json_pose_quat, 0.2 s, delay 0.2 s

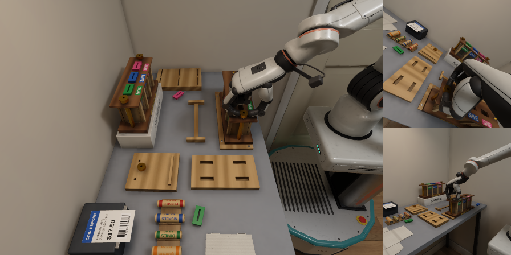R 505 135 134, 4 1 -100, 100 1 4, 9, tips 25 45 154, 25 87 156, 9 64 89, -14 61 79, -31 60 72. Base. Camera 609 644 620, 9 -67 -73, -99 -10 -3
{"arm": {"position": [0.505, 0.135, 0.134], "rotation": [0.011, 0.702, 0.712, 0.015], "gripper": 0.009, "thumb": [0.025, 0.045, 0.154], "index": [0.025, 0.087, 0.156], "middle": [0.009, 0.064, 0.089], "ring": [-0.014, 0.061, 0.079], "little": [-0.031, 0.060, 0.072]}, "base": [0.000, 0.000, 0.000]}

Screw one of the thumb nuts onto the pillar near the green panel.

{"arm": {"position": [0.503, 0.134, 0.134], "rotation": [0.017, 0.828, 0.560, 0.010], "gripper": 0.000, "thumb": [0.026, 0.054, 0.151], "index": [0.027, 0.077, 0.152], "ring": [-0.014, 0.062, 0.079]}}
